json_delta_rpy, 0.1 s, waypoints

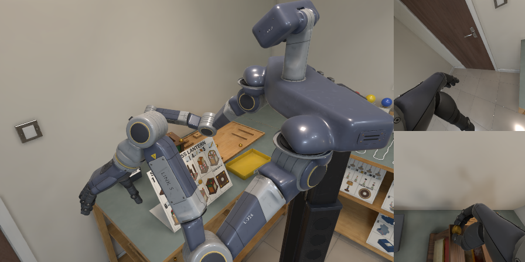R 549 -588 211, 0 0 -100, 8 -100 0, 18, tips 14 30 124, 24 63 125, 6 63 125, -10 42 56, -22 41 51. L 535 210 504, 0 0 -100, -100 0 0, 96, tips 15 12 123, 21 -106 124, 4 -106 125, -13 -107 122, -28 -104 102. Base. Camera 338 689 963, -3 -87 -49, -100 6 -4

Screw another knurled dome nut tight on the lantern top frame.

{"right": {"position": {"x": -0.3, "y": 0.1, "z": 0.3}, "rotation": {"roll": 0.0, "pitch": 0.1, "yaw": -8.9}, "grip": 0.04, "thumb": {"thumb_x": 2.6, "thumb_y": 11.2, "thumb_z": -3.1}, "index": {"index_x": -1.3, "index_y": -5.8, "index_z": -1.8}, "middle": {"middle_x": -0.1, "middle_y": -4.1, "middle_z": -1.4}, "ring": {"ring_x": -0.1, "ring_y": 0.1, "ring_z": -0.1}, "little": {"little_x": 0.6, "little_y": -0.5, "little_z": 0.2}}, "left": {"position": {"x": -0.2, "y": -0.2, "z": 0.2}, "rotation": {"roll": -0.1, "pitch": 0.0, "yaw": 0.0}}, "base": {"forward": -0.3, "left": -0.2, "turn_left": 0.0}}
